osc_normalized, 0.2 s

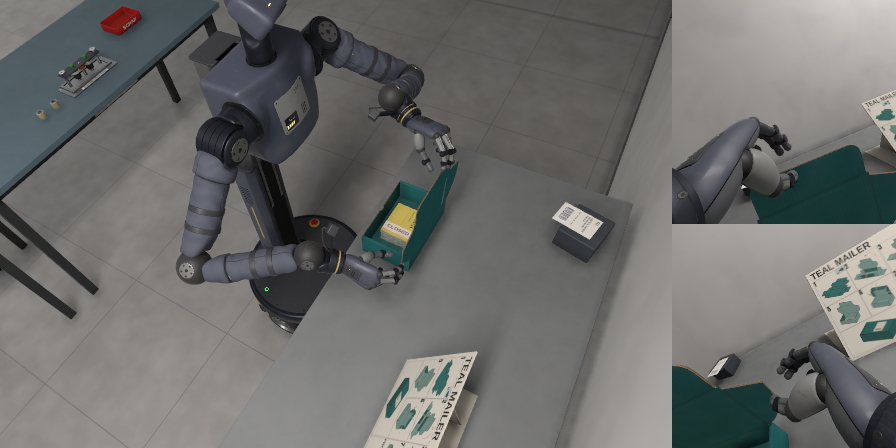R 528 -204 181, 40 81 -42, 90 -45 0, 31, tips 15 24 124, 24 70 125, 6 70 125, -10 40 66, -21 39 60. L 534 28 315, 51 -43 -75, -82 2 -57, 30, tips 15 -24 124, 23 -70 125, 6 -70 125, -10 -41 66, -21 -40 60. Base. Camera 805 -760 1255, -36 45 -82, 86 51 -10

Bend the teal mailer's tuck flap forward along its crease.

[0.014, 0.139, -0.001, 0.001, 0.001, -0.028, 0.61, 0.007, 0.070, -0.013, 0.000, -0.032, -0.006, 0.000, -0.032, -0.007, 0.000, 0.000, -0.008, -0.002, 0.000, -0.014, 0.020, -0.007, -0.118, -0.007, -0.013, 0.000, 0.59, 0.006, -0.065, -0.013, 0.000, 0.029, -0.006, 0.000, 0.025, -0.006, 0.000, 0.000, -0.008, -0.002, 0.001, -0.013, 0.000, 0.000, 0.000]
